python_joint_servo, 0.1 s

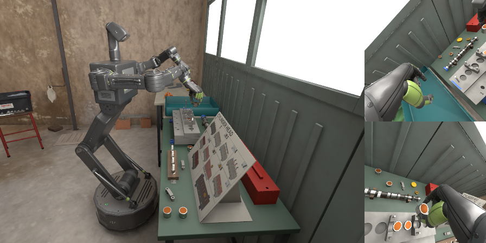R joints 94 12 -88 92 55 -94 90, 538 12 1052, 4 -1 -100, 98 -21 4, 15, tips 16 25 124, 16 65 125, 6 45 63, -10 43 56, -22 42 50. L joints 103 81 -75 125 81 -85 44, 410 329 1140, 1 0 -100, -100 -1 -1, 25, tips 15 -19 124, 15 -75 125, 6 -44 74, -10 -40 66, -21 -39 60. Torso joints 445. Base. Camera 620 -1093 1403, -14 91 -40, 99 16 3
right.servo_j([1.644, 0.210, -1.528, 1.607, 0.958, -1.638, 1.565])
right.gripper.move(0.015)
right.move_thumb(0.016, 0.025, 0.124)
right.move_index(0.016, 0.065, 0.125)
right.move_middle(0.006, 0.045, 0.063)
right.move_ring(-0.010, 0.043, 0.056)
right.move_little(-0.022, 0.042, 0.050)
left.servo_j([1.791, 1.417, -1.301, 2.185, 1.421, -1.475, 0.773])
left.gripper.move(0.025)
left.move_thumb(0.015, -0.019, 0.124)
left.move_index(0.015, -0.075, 0.125)
left.move_middle(0.006, -0.044, 0.074)
left.move_ring(-0.010, -0.040, 0.066)
left.move_little(-0.021, -0.039, 0.060)
torso.move(0.445)
base.move(0.000, 0.000, 0.000)

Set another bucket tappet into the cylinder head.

right.servo_j([1.629, 0.190, -1.533, 1.624, 0.945, -1.618, 1.554])
right.gripper.move(0.000)
right.move_thumb(0.017, 0.042, 0.120)
right.move_index(0.017, 0.048, 0.120)
left.servo_j([1.791, 1.419, -1.301, 2.185, 1.421, -1.474, 0.771])
left.move_thumb(0.015, -0.018, 0.124)
left.move_index(0.015, -0.074, 0.125)
left.move_ring(-0.010, -0.040, 0.065)
